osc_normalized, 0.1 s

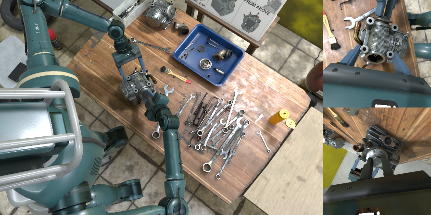R 359 199 90, -20 81 -55, -63 -53 -57, 24. L 331 312 100, 12 -55 -83, -97 -23 1, 82. Base. Camera 290 -184 1098, 11 30 -95, 96 -29 2

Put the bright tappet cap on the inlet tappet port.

[0.000, 0.000, 0.000, -0.070, 0.286, -0.199, 0.81, 0.000, 0.000, 0.000, 0.000, 0.000, 0.000, -0.27, 0.000, 0.000, 0.000]
